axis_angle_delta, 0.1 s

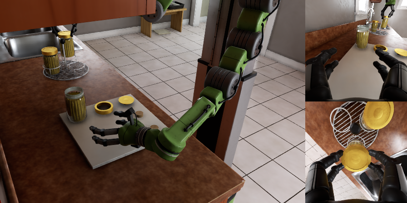R 403 -661 1081, 0 0 -100, 80 -60 0, 58, tips 19 -37 146, 18 37 146, -18 37 146, -18 -38 146. L 602 39 991, 22 -95 -21, -97 -22 0, 94, tips 18 55 146, 18 -55 147, -18 -55 147, -18 55 147. Base. Camera 985 682 1555, -57 -63 -53, -76 65 4

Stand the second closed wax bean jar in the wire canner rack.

right position: 0.2 0.2 -0.6; rotation: -0.88 -0.38 0.27 0.1; gripper: 4.3; thumb: -0.1 2.4 -0.6; index: 0.0 -3.5 -1.1; middle: 0.1 -3.6 -1.1; ring: 0.1 3.7 -1.1
left position: 0.0 0.1 0.0; gripper: 9.4; thumb: 0.0 0.0 0.1; index: 0.0 0.0 0.0; middle: 0.0 0.0 0.0; ring: 0.0 0.0 0.1
base: 0.0 0.0 0.0
